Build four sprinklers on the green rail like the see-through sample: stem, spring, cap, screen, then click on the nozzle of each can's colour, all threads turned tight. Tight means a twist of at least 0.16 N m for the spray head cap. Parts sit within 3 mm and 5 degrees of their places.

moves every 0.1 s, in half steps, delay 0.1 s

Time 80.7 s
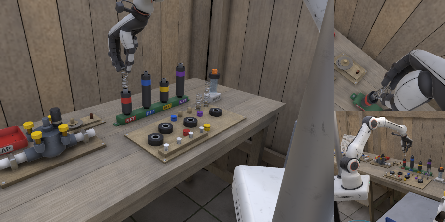C524 R462554466500600500425500567016t521546676i534583678m509585677r486561579l469559572e550467366

hold
hold
R501500498
R500502498500500498500
R500504498499500494500
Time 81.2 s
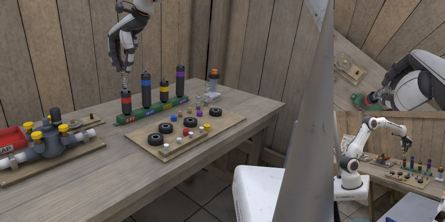C524 R462554466500600500426499567016t521546676i534583678m509585677r486561579l469559572e550467366

R500506498
R500506498499500496500
R500506498
R500506498
R501506498
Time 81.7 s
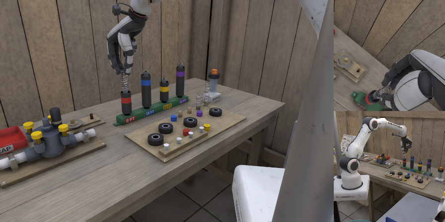C524 R461556466503600499426503567016t521546676i534583678m509585677r486561579l469559572e549469367

R503506497
hold
hold
hold
hold
R501518498
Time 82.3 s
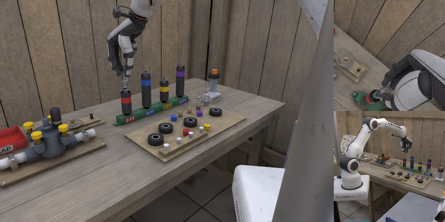C524 R462557466503600499426503567016t521546676i534583678m509585677r486561579l469559572e548469368

R501540498
R501556498
R501556498
R501546498
R501530498
